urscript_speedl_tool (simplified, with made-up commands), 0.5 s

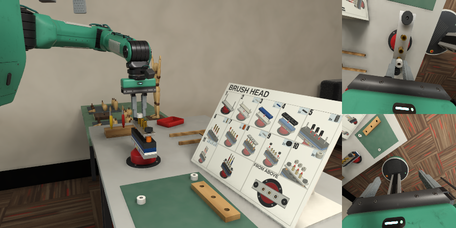R -162 -73 446, 0 100 0, -4 0 -100, 110. L -111 218 913, 0 100 0, -94 0 -35, 20. Base. Camera 381, 0 24 97, 100 1 0

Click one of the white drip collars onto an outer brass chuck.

right: speedl(in_tool([0.000, 0.000, 0.000, 0.00, 0.00, 0.00]), a=5)
right: rq_move(0)
left: speedl(in_tool([0.000, 0.000, 0.017, 0.00, 0.00, 0.00]), a=5)
left: rq_move(255)
set_base([0.000, 0.000, 0.000])
